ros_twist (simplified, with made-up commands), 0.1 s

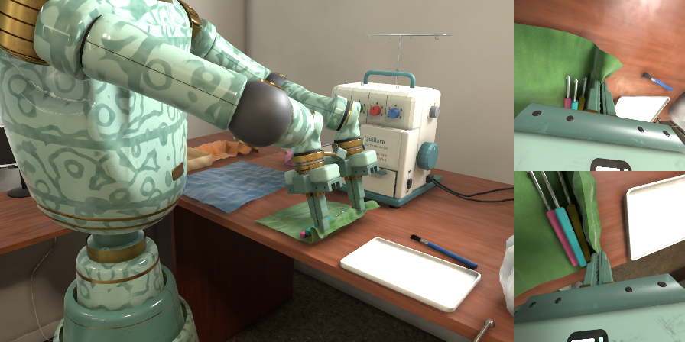R 443 46 43, 25 -18 -95, 79 -53 31, 2. L 521 158 47, 23 -16 -96, 80 -53 28, 2. Base. Camera 459 -761 416, -18 93 -31, 98 19 0

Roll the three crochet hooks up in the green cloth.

right_twist: {linear: {x: -0.024, y: 0.015, z: 0.010}, angular: {x: -0.22, y: -0.30, z: -0.01}}
right_gripper: {position: 0.004}
left_twist: {linear: {x: -0.028, y: 0.016, z: 0.007}, angular: {x: -0.17, y: -0.32, z: 0.00}}
left_gripper: {position: 0.003}
cmd_vel: {linear: {x: 0.000, y: 0.000}, angular: {z: 0.00}}
